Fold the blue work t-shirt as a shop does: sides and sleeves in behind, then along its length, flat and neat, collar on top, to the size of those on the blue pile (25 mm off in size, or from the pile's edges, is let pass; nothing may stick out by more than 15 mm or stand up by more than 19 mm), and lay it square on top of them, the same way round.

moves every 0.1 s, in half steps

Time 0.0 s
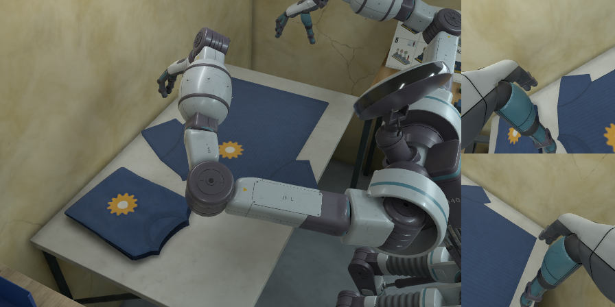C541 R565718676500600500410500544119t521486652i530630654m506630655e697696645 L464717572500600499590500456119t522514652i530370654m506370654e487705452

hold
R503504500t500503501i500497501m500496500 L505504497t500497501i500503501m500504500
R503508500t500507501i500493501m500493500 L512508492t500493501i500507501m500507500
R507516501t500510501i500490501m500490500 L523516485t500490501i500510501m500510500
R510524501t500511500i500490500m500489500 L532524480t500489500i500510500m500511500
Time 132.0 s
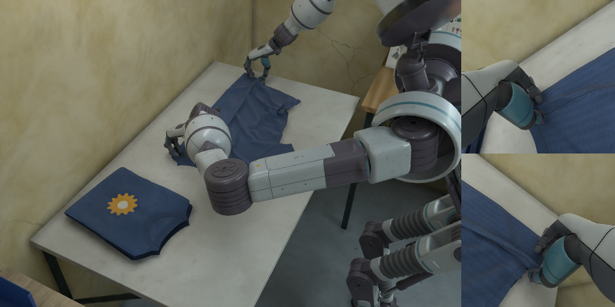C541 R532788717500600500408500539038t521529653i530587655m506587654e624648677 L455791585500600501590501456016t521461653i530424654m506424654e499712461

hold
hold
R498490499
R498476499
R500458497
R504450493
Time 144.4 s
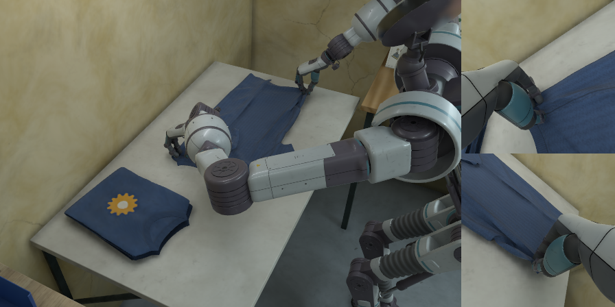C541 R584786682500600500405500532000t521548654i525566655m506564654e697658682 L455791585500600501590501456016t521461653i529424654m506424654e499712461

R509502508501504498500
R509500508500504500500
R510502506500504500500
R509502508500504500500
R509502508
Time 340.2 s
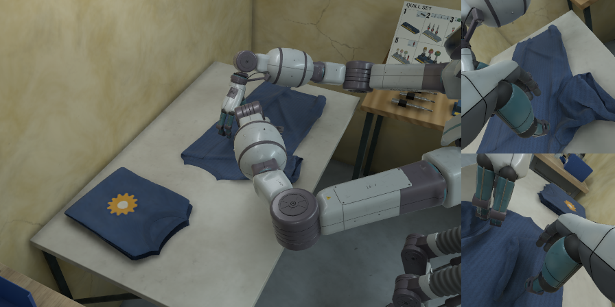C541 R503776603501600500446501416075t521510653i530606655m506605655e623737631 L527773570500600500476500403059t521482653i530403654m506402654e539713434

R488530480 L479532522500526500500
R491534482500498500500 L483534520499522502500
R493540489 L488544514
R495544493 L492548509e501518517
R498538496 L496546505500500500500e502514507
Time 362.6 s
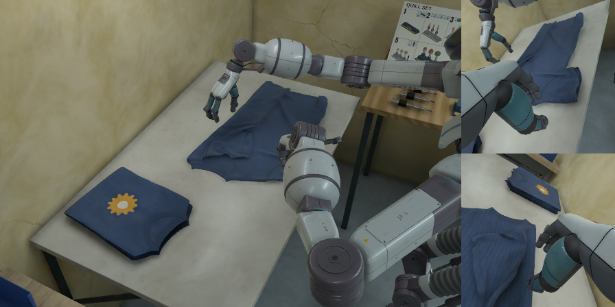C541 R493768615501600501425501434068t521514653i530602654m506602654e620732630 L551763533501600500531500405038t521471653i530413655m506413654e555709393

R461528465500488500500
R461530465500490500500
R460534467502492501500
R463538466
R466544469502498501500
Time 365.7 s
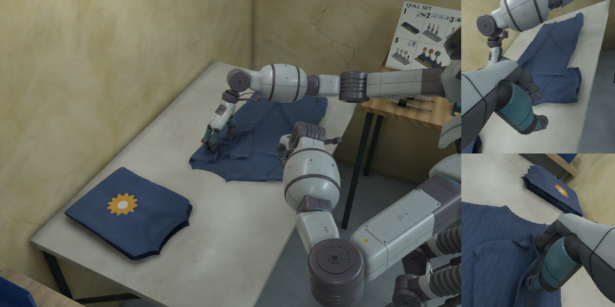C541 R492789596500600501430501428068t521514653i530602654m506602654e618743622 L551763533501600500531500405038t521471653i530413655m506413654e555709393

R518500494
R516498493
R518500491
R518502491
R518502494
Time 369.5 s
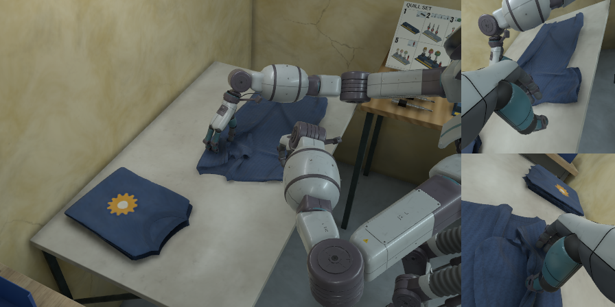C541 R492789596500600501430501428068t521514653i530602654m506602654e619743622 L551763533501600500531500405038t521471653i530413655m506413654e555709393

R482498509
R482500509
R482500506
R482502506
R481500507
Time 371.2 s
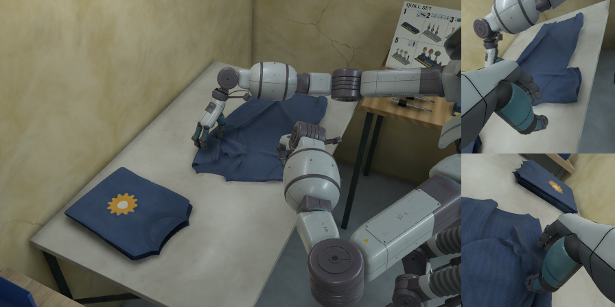C541 R482789600500600501430501429068t522514653i530602654m506602654e608736614 L551763533501600500531500405038t521471653i530413655m506413654e555709393

hold
R500500500
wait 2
R500502500
R500504500
R500506500
R500506500
R500506500
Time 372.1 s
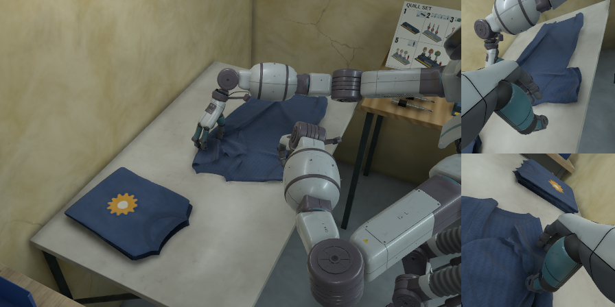C541 R482790600500600501430501428068t522514653i530602654m506602654e608736614 L551763533501600500531500405038t521471653i530413655m506413654e555709393

R500506500
hold
hold
R500504500
hold
hold
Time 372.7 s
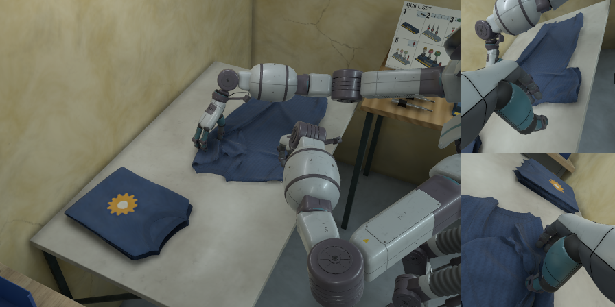C541 R482791600500600501430501428069t521513653i530602654m506602655e608736613 L551763533501600500531500405038t521471653i530413655m506413654e555709393

hold
Rm501500501
Ri500500501
hold
Rt499500499
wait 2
R497504500m499500500
R496504502500502500500
R493504505500504500500i499500499
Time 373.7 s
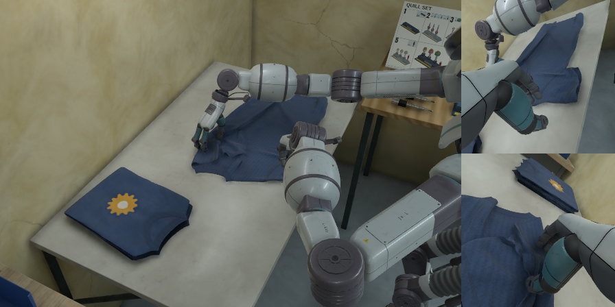C541 R481791601500600501429501429069t521513652i530602655m506602655e608736613 L551763533501600500531500405038t521471653i530413655m506413654e555709393

R491506505500506500500t500501500m500501499
R489504507500506500500t500501501
R486504507500506500500i500501500
R485504508499508502500
R485506508499508502500
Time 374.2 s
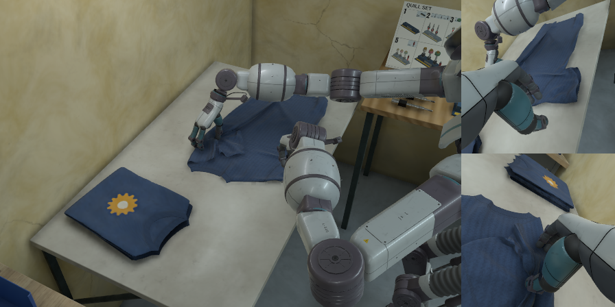C541 R479791602500600500425500433070t522512653i529602654m506603654e606735612 L551763533501600500531500405038t521471653i530413655m506413654e555709393

R487506510500508500500t500502500
R487506510500508500500
R484504510499508502500m500499500
R485506508499508502500t499502500
R486506507499508502500
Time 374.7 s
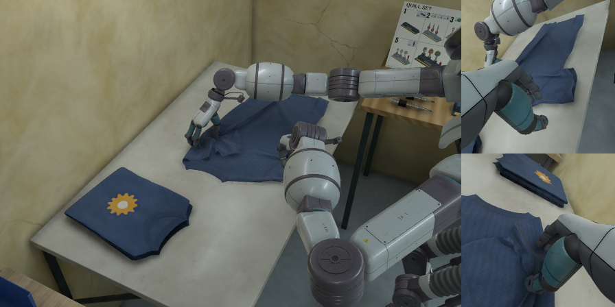C541 R476791604500600500421500439069t522513653i530602654m506602654e604733610 L551763533501600500531500405038t521471653i530413655m506413654e555709393

R489506507499506502500t499503500
R492506506499504502500
R493506505
R496506502502502501500t499502500i501500500
hold
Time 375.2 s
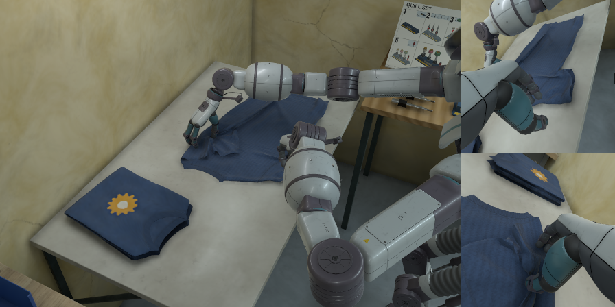C541 R474791605500600500419500441068t522514653i530602654m506602654e603731609 L551763533501600500531500405038t521471653i530413655m506413654e555709393

R499506502i501500501
R499506502499500502500i500500501
Rt499502500
R499500502t499504500i499497500m500497501 L497502503t500499500i500501500
R499490502t500507500i500493499m500493500 L494502508500498500500t500495499i500503499m500502499
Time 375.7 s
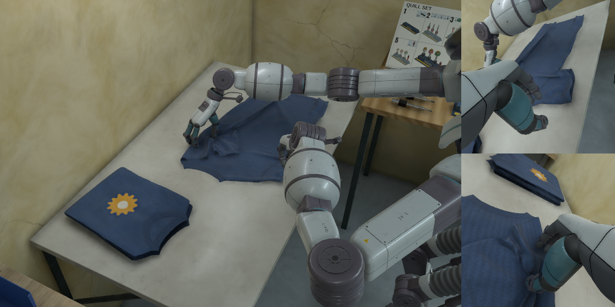C541 R474791605500600500419500441066t521515653i530601655m506601654e603732609 L551763534501600500531500405037t521471653i530413655m506413654e555709393

R499474502t500510500i500490499m500491500 L488500514500494500500t500499500i500501500m500501500
R500456500t500511500i500489500m500489500 L483500520500492500500t500496500i500502500m500501500
R502444501t500510500i500489500m500489500 L480500527500490500500t500494499i500504500m500502500
R503440500t500510500i500496500m500495500 L476500532500488500500t500501500i500499500m500500501
R506442505500502500500t500503500i500495500m500496500 L475500533500488500500i500498500m500499500
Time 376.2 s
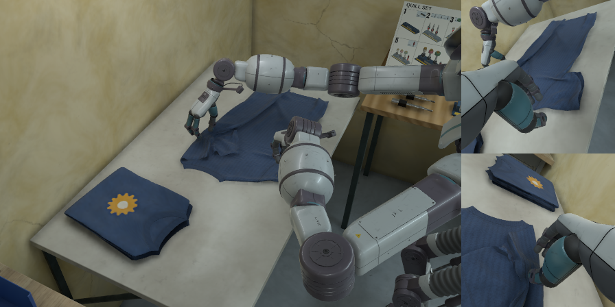C541 R474779605499600500419500441037t522530653i530587655m506587654e604729612 L546763540501600500539500408031t521467653i530416654m506415655e552711399

R514446512498504499500t500503500m500497500 L472500534500490500500m500499500
R525452523498506499500i500497500m500498500 L473502532499492502500
R533456533499506502500t501510498i500493498m500496499 L475500533499492502500
R544458544500506500500t500501500i500499500m500500501e543502557 L476502532500492500500
R550460550498506499500m500499500 L476502532500492500500
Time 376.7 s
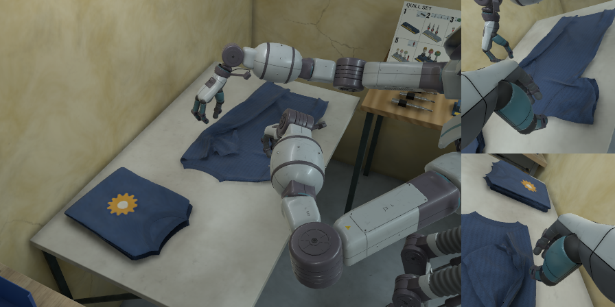C541 R481768611499600500417499445026t522536653i530581654m506583654e611729622 L540763547501600500545499411035t521470653i530414654m506414654e547713408

R556460555498506499500i500503501 L474502531502492501500
R560468556498506499500t500499500 L474502531502492501500
R562470560 L474502528500492500500e487500531
R564476561498504499500 L476502529500492500500e487498531
R563482558498506499500 L476502529499492502500
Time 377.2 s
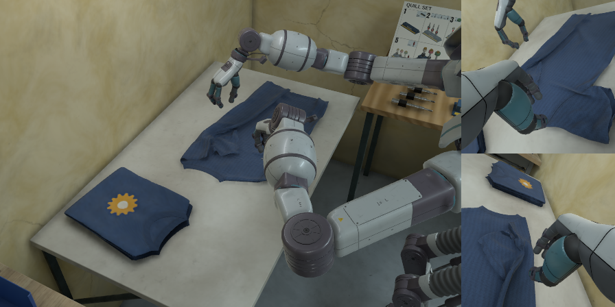C541 R497760627499600500414499449031t522533653i530584655m506583654e625731636 L533764555501600500552500415035t521470653i530414654m506414654e544714416

R560488556500506500500 L477504528499492502500
R560494550500506500500 L477504525500492500500
R558500546498508499500e557506540 L477504525502492501500
R556500542498508499500 L477504525502494501500
R556500542498508499500 L478504526500494500500
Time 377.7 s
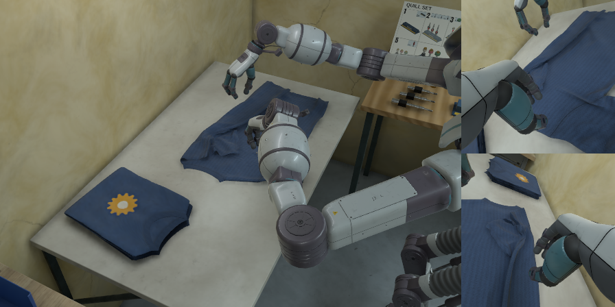C541 R512758639499600499411499455031t522533653i530584655m506583654e640733647 L527765562501600500557500418035t521470653i530414654m506414654e542716423

R559502542500510500500 L478506526500494500500
R559500542500510500500 L477506525500494500500
R560502540498510499500 L478508523500494503500
R562498539498508499500 L478506523502494501500
R564500538500508497500 L478508523500494500500
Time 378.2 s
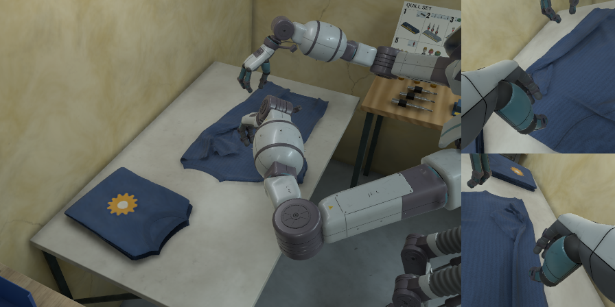C541 R527758649499600499407499462031t522533653i530584655m506583654e656736654 L522766568501600500561500421035t521470653i530414654m506414654e540718430

R564500538501508498500 L478508523500494500500e494498526
R564502538500510500500 L479508522499494502500
R566500537500510500500 L479508522500494503500
R567502535498510499500 L479510522500492500500
R567500535498510499500 L479510522500492500500
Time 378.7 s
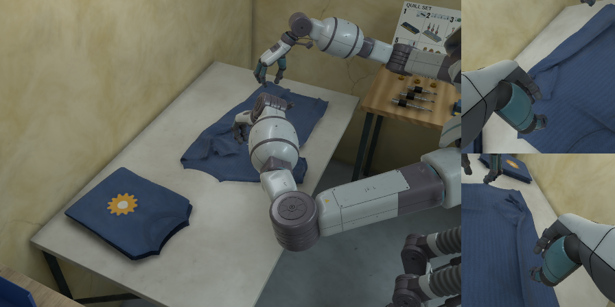C541 R544758658499600500404499470031t522533653i530584655m506583654e673736660 L517769573501600500566499425035t521470653i530414654m506414654e539718437

R565500534500508500500e571488521 L479510519500494500500
R559500529500506500500 L483508517502496501500
R548498524500506500500 L485508511502496501500
R534502515 L491506508
R519500508498502499500 L495504506500498500500
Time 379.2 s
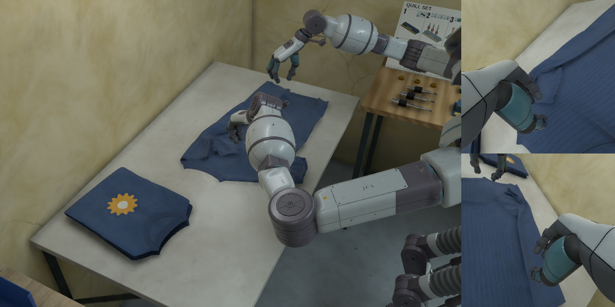C541 R556758664499600500403499475031t522533653i530584655m506583654e688734664 L513770577501600500568500427035t521470653i530414654m506414654e539720441

R507502504498502499500
hold
hold
hold
L497502503500498500500t500498500i500501500m500501500
L495506509t500499500m500501500
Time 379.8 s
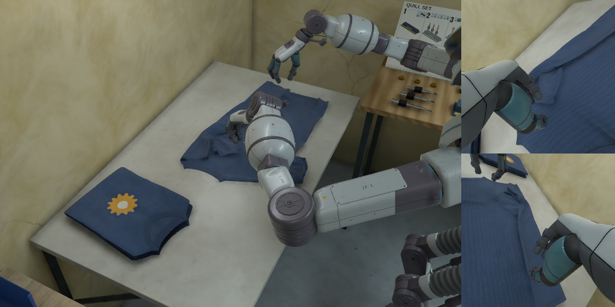C541 R556758664499600499403499476031t522533653i530584655m506583654e689734664 L513771577501600500569500428034t521469653i530415654m506415654e539720442

L493512518502496501500t500496500i500502500
L491516524502492501500t500499500i500501500m500501500
L488520527502490501500t500501500m500499500
L487524528500490503500t500498500i500502500m500501500
L488528527502490504500t500499500i500501500e500510531
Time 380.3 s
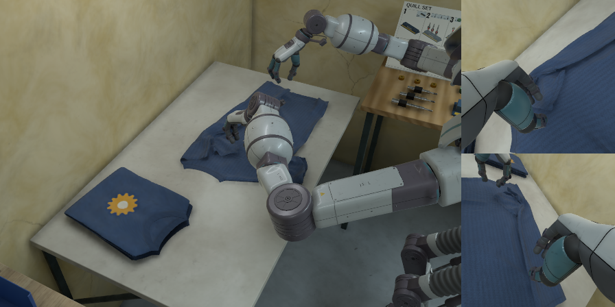C541 R556758664499600499403499476031t522533653i530584655m506583654e689734664 L510775584500600501574501433030t521467653i530417654m506415654e539723448

L491530524502488504500t500499500m500501500
L492530519503488503500t500496500i500502500m500502500
L493534515502490501500t500501500i500499500m500499500
L495536512502494501500t500497500i500502500m500501500
L496534507t500501500i500501500m500501500
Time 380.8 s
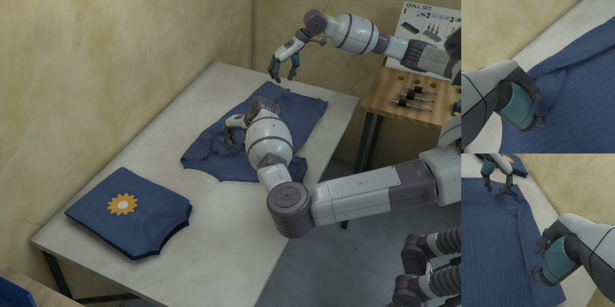C541 R556758664499600499403499476031t522533653i530584655m506583654e689734664 L508783588498600502579503439027t522465653i530418654m506417654e540727454

L496534505i500501500
L497530503
L500524503
L502516501
L500508500
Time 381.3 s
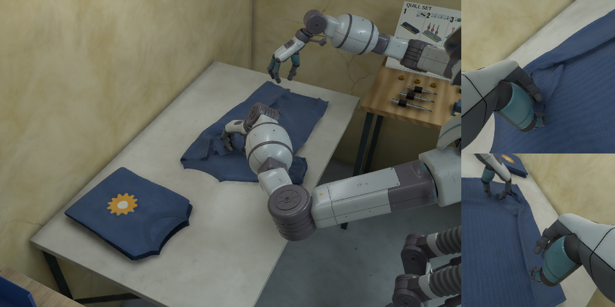C541 R556758664499600499403499476031t522533653i530584655m506583654e689734664 L508790588498600503579503439027t522466653i530418654m506418654e541730455

hold
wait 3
L500502500
L500504500
hold
hold
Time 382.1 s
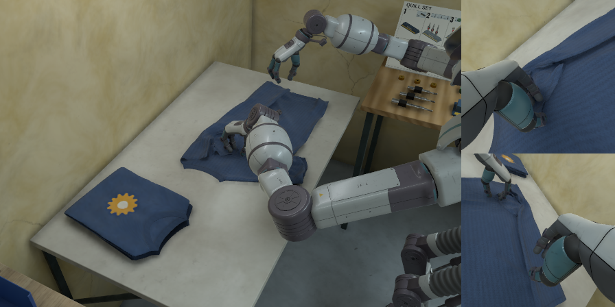C541 R556758664499600499403499476031t522533653i530584655m506583654e689734664 L508790588498600503579503439027t521466653i530418654m506418654e541731455

hold
Lt500499500i500501500m500501500
Lt500496500i500504500m500505500
hold
Lt500496500i500504500m500505500
Lt500496500i500505500m500505500
Lm500505500
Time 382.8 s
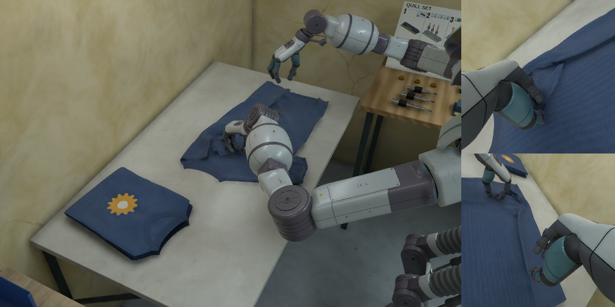C541 R556758664499600499403499476031t522533653i530584655m506583654e689734664 L508790588498600503579503439015t522460653i530424655m506425654e541731455

Lt500496500i500505500m500505500
Lt500496500i500505500m500505500
Lt500496500i500505500m500505500
Lt499496500i500505500m500505500
Lt499496500i500505500m500505500
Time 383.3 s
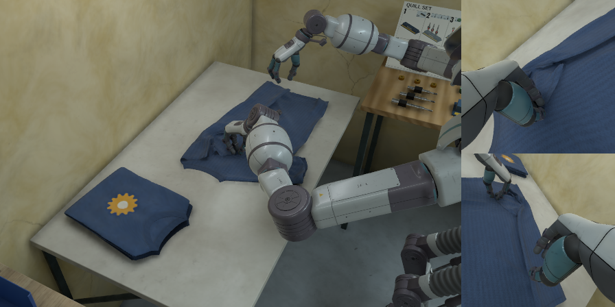C541 R556758664499600499403499476031t522533653i530584655m506583654e689734664 L508790588498600503579503439002t521455653i530431655m506432655e541731455

Lt500496500i500505500m500505500
Lt500496500i500506500m500505500
Lt500495500i500506499m500505500
Lt500494500
hold
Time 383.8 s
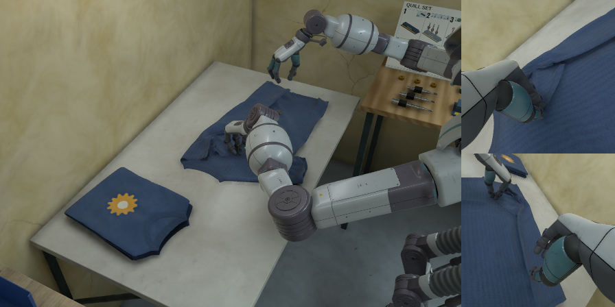C541 R556758664499600499403499476031t522533653i530584655m506583654e689734664 L508790588498600503579503439000t520454655i530437655m506438655e541731455

Lt501491497i500505498m500503498
Lt502487496i500506498m500504498
Lt503484494i500507497m500505497
L501500498t503484495
L504500498
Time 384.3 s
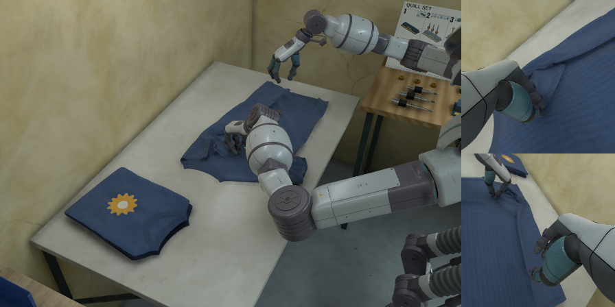C541 R556758664499600499403499476031t522533653i530584655m506583654e689734664 L508790588498600503579503439000t519449653i531439654m506441653e541731454

L505500497m501502499e497494497
L505500497
L504500495
L505500497
L505500497
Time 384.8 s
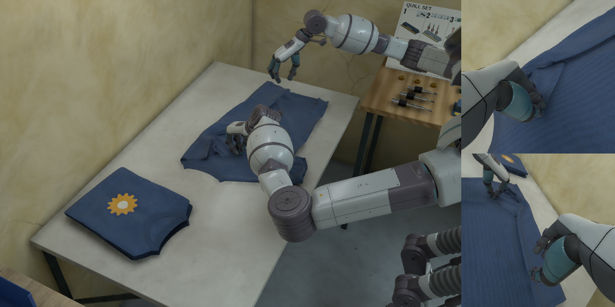C541 R556758664499600499403499476031t522533653i530584655m506583654e689734664 L509790587498600503579504439000t520449653i531439654m506441654e541730453

L505500497
L504500495
L504500495
L504500495
hold
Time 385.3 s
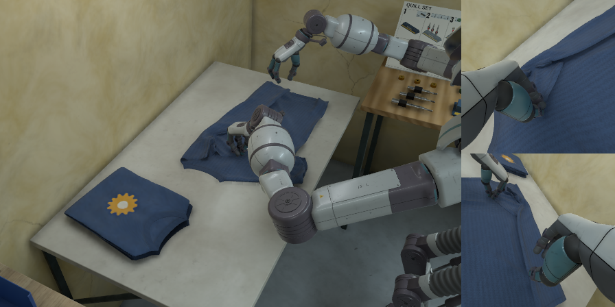C541 R556758664499600499403499476031t522533653i530584655m506583654e689734664 L510790586498600503579504439000t520449653i531439654m506441654e541731452

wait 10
L500498500
L500494500
L500490500
L500486500
L500482500
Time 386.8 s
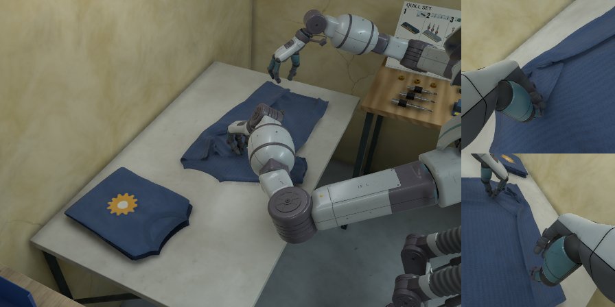C541 R556758664499600499403499476031t522533653i530584655m506583654e689734664 L510789586498600503579503439000t520449653i531439654m506441654e541730452

L500478500
L502478501
L502478501
L500478500t501499500i499497500m499495501
L500478500t501500500
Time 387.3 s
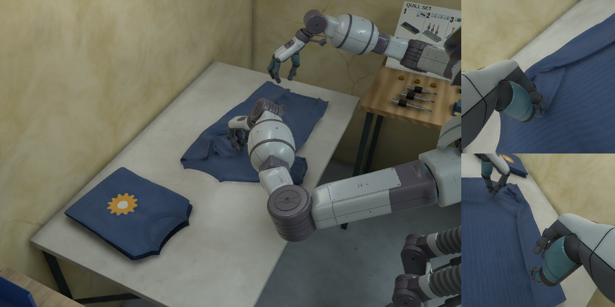C541 R556758664499600499403499476031t522533653i530584655m506583654e689734664 L510783587498600503579504439000t520450653i531438654m506440654e540728452

L500482500i500497501m499495501e496484502
L502486501t501499499i500499500m500498500
L500488500t501498499i500501500
L501492498t501495498i500503498m500502499
L500494500t502492498i500505498
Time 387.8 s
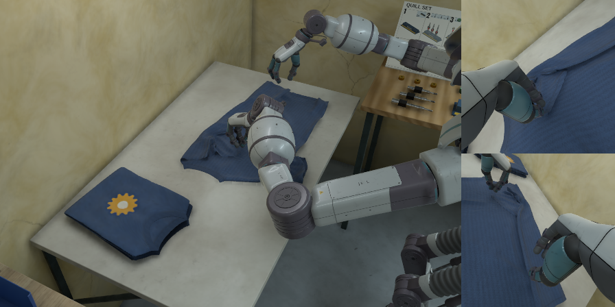C541 R556758664499600499403499476031t522533653i530584655m506583654e689734664 L511779586498600503579503439000t520449653i530435655m506436654e539726452

Lt501496499i500503499m500501500
hold
Lt501498499i499502499
hold
Li500502499
hold
L499502502t501500500i500499500m500498500
L496506502498500499500t501511501i500489501m500488501
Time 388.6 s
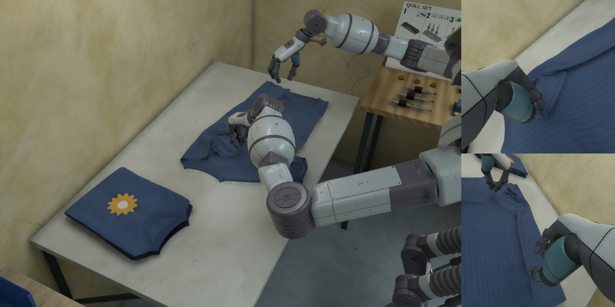C541 R556758664499600499403499476031t522533653i530584655m506583654e689734664 L510779587498600503579503439000t520449653i531435655m505436654e539725452

L495508503t501519501i501479501m500482501
L495510503497500497500t501525500i500476500m500477500
L495510503t500518500
L493510502t500509499i499493499m500490499
L495508503500500497500t500503500
